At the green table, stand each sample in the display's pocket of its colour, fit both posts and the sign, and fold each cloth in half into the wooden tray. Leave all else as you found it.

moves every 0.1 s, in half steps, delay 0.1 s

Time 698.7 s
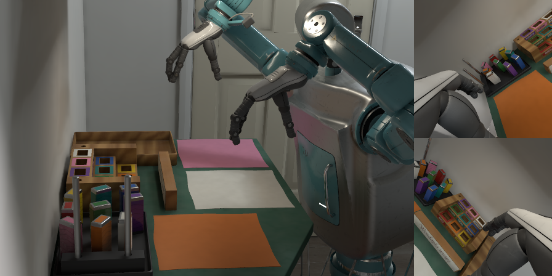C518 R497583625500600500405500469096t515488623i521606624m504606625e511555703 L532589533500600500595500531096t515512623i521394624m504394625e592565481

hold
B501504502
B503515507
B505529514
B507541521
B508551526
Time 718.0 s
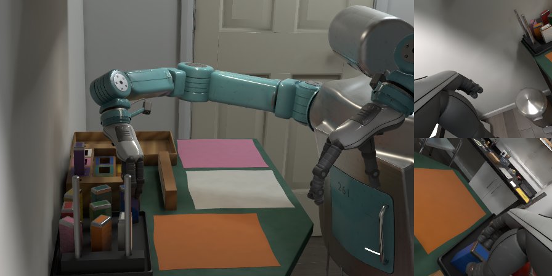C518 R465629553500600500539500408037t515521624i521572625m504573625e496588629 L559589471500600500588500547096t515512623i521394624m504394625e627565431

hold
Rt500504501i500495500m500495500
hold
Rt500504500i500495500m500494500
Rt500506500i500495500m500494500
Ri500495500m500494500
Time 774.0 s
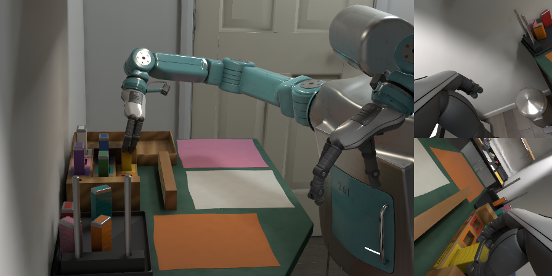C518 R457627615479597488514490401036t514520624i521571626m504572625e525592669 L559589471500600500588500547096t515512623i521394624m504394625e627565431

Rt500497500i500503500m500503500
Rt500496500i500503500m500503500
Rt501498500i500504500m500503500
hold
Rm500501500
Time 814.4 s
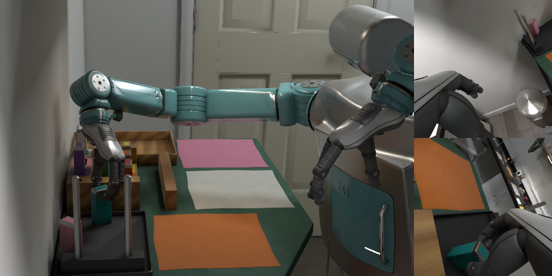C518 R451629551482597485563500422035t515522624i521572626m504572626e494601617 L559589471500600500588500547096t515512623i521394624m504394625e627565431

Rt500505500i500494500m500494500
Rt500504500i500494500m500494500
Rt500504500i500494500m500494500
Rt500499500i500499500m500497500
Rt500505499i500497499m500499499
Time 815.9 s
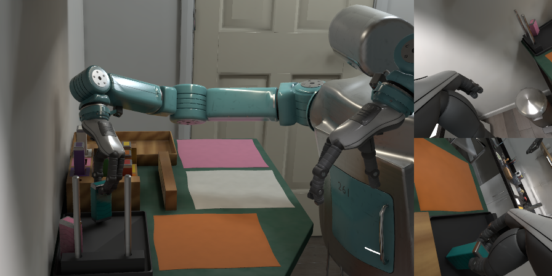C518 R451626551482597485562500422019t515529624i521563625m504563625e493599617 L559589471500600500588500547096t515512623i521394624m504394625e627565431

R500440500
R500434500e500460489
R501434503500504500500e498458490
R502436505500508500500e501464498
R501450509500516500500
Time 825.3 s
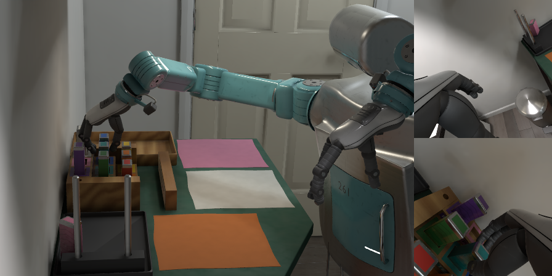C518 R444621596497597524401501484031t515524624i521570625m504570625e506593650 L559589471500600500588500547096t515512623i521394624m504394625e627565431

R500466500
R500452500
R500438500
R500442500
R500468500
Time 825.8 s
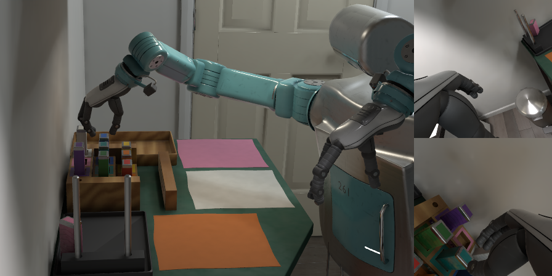C518 R444609596497597523401500484031t515524624i521570625m504570625e504590647 L559589471500600500588500547096t515512623i521394624m504394625e627565431

hold
hold
R503500493500496500500t500498500i500501500m500501500
R506500487499492502500i500502500m500502500
R507500479498486504500
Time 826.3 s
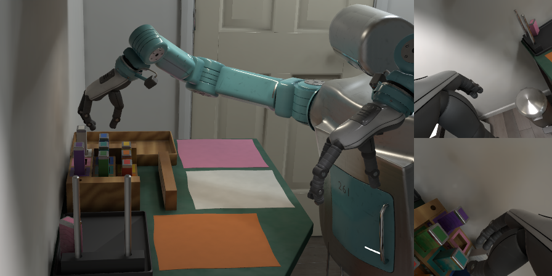C518 R444607595496597523402500482032t515524624i521570625m504570625e504589646 L559589471500600500588500547096t515512623i521394624m504394625e627565431

R508498475496482505500
R513498471495478507500
R514498467495476507500
R513498464495476507500
R512498466495476507500
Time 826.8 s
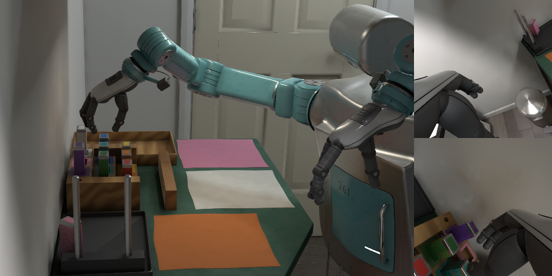C518 R447606588487597518407494464034t514522624i521572625m504572625e504590648 L559589471500600500588500547096t515512623i521394624m504394625e627565431

R512500466495476507500
R513500464495474507500
R512498462495474507500e504496506
R511500459495476507500e500498500
R510500456493476506500
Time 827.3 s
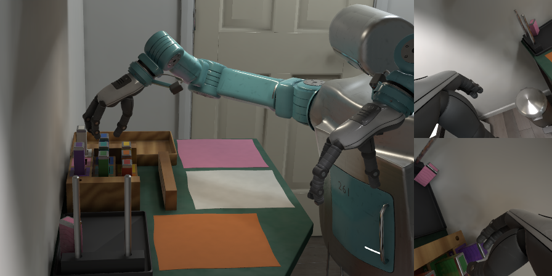C518 R449606578477597510418487445034t514522624i521572625m504572625e505590649 L559589471500600500588500547096t515512623i521394624m504394625e627565431

R511504450493476506500
R510504446495476507500
R507506442496476505500
R505508439496478505500
R502508435494482504500
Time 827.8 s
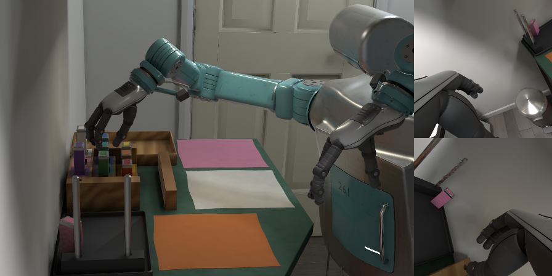C518 R451607563471596500433480429034t514522624i521572625m504572625e503592645 L559589471500600500588500547096t515512623i521394624m504394625e627565431

R501510433495484502500
R500512435497486501500
R500512435497488501500
R498512434497488503500e484502456
R497512436497488503500
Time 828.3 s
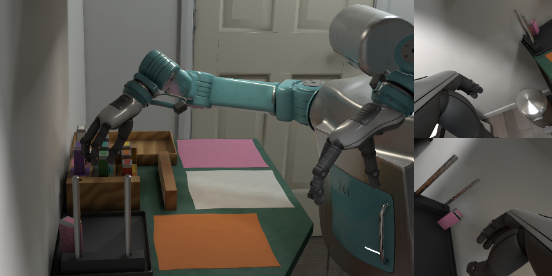C518 R452610545470595493443477421034t514522624i521572625m504572625e498594635 L559589471500600500588500547096t515512623i521394624m504394625e627565431

R497510436497488503500
R495512435497490501500
R494512434497490501500
R491512435497492501500
R486514437497496501500
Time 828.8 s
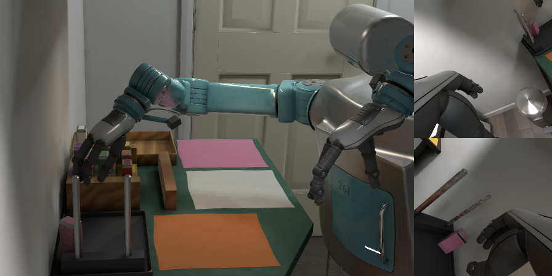C518 R450613527470595488452474416034t514522624i521572625m504572625e494596621 L559589471500600500588500547096t515512623i521394624m504394625e627564431

R481516437
R480520441
R481524453
R486526468
R490524483
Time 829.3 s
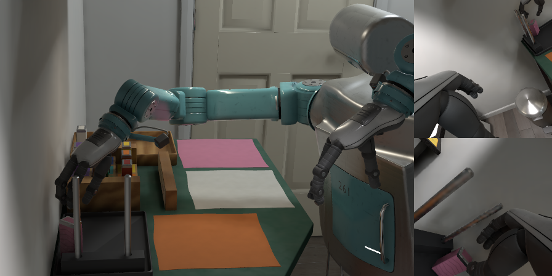C518 R445618513470595487453474416034t514522624i521572625m504572625e493597606 L559589471500600500588500547096t515512623i521394624m504394625e627564431

R494520493
R498512499
R500504500500498500500
hold
hold
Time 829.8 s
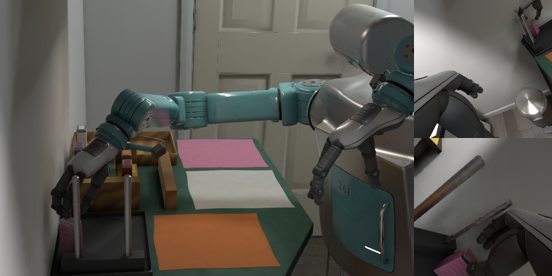C518 R444622511470594487453473416034t514522624i521572625m504572625e493599604 L559589471500600500588500547096t515512623i521394624m504394625e627564431

R500502500500502500500
R498506499e499496502
R496510498500502500500
R496512500500504500500
R498514499
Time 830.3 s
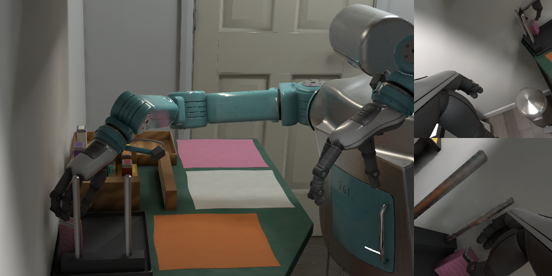C518 R444623511470594487452473416034t514522624i521572625m504572625e493599604 L559589471500600500588500547096t515512623i521394624m504394625e627565431

R498516499
R498518499
R500518500
R500516500
R500512500
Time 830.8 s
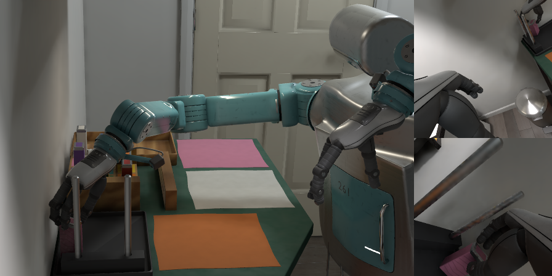C518 R443627511470594488451473417034t514522624i521572625m504572625e493601604 L559589471500600500588500547096t515512623i521394624m504394625e627565431

R500510500
R500506500
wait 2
Rt501503500i500497500m500497500
Rt501506500i500495500m500495500
Ri500495500m500495500
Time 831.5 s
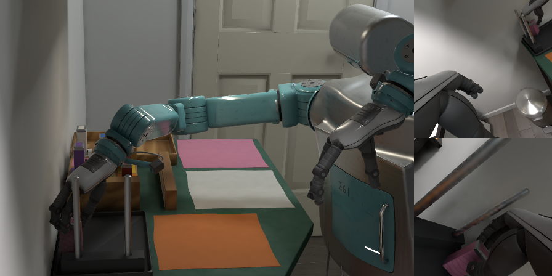C518 R443629511470594488451473417033t515523624i521571625m504571625e493602604 L559589471500600500588500547096t515512623i521394624m504394625e627565431

Rt500505500i500495500m500495500
Rt500504500i500495500m500495500
R500502500t500499500i500494500m500495500
Rt500502499i500498499m500499499
Rt500507498i500497499m500499499
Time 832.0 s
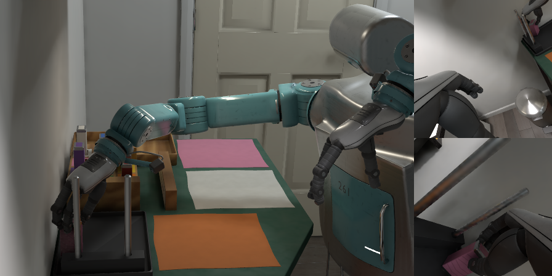C518 R443629511470594488451473417022t515528625i521564626m504565626e493602604 L559589471500600500588500547096t515512623i521394624m504394625e627565431

Rt501512497i500496498m500499499
Ri499495498
R500500500i499494498m500496499
hold
hold
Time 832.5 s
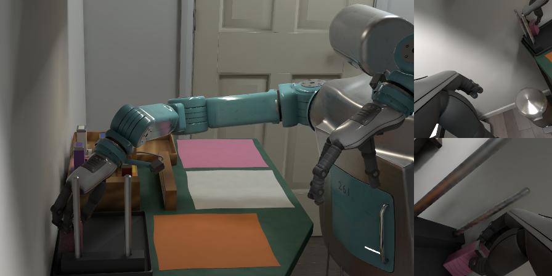C518 R443629511470595488451474417020t515529624i521564625m504565625e493603604 L559589471500600500588500547096t515512623i521394624m504394625e627565431

R500488500
R501476503
R506462507500502500500
R508454517500504500500
R511454531497508501500
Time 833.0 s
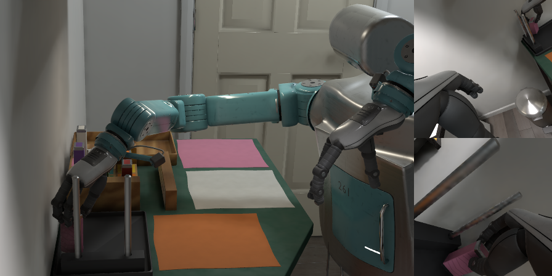C518 R444625512470595488451474417020t515529624i521564625m504564625e493601605 L559589471500600500588500547096t515512623i521394624m504394625e627565431

R513460547497510501500
R514464554500512500500
R516464555500514500500
R516464555500514500500e503478543
R514466554500512500500
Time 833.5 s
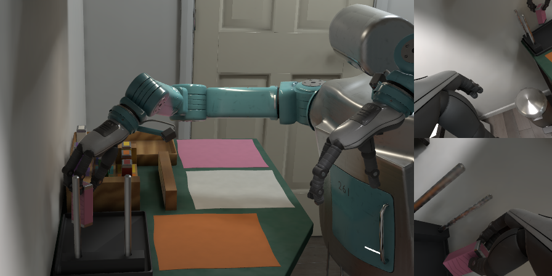C518 R447614523468594490443472423020t515529624i521564625m504564625e493597615 L559589471500600500588500547096t515512623i521394624m504394625e627565431

R511466555500514500500
R510466557500518500500
R508468558500520500500
R504468556500522500500
R500472555500524500500
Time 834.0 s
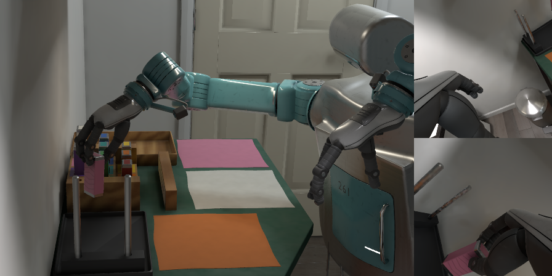C518 R450605539466594494432471432020t515529624i521564625m504564625e495593626 L559589471500600500588500547096t515512623i521394624m504394625e627565431

R499476554500524500500
R495476552502526501500
R494478550502526501500
R494480545500526500500
R493480547499526502500e505484513
